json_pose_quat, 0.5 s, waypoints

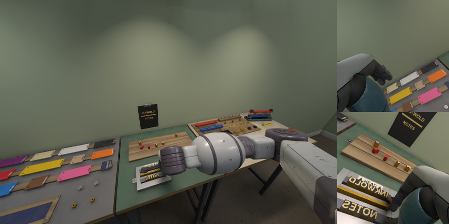R 564 -142 46, 0 0 -100, 97 -23 0, 5, tips 21 40 153, 24 77 155, 9 54 93. L 560 378 478, 0 0 -100, -100 0 0, 119, tips 22 14 152, 30 -130 154, 6 -130 154. Camera 210 -33 597, 82 -31 -48, -35 -94 0
{"right": {"position": [0.564, -0.142, 0.046], "rotation": [0.002, -0.784, -0.621, -0.001], "gripper": 0.005, "thumb": [0.021, 0.040, 0.153], "index": [0.024, 0.077, 0.155], "middle": [0.009, 0.054, 0.093]}, "left": {"position": [0.560, 0.378, 0.478], "rotation": [0.001, -0.707, 0.707, 0.000], "gripper": 0.119, "thumb": [0.022, 0.014, 0.152], "index": [0.030, -0.130, 0.154], "middle": [0.006, -0.130, 0.154]}}

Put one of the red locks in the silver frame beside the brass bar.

{"right": {"position": [0.567, -0.146, 0.066], "rotation": [0.001, -0.783, -0.622, -0.001], "gripper": 0.018, "thumb": [0.022, 0.030, 0.153], "index": [0.022, 0.085, 0.154]}, "left": {"position": [0.561, 0.378, 0.478]}}
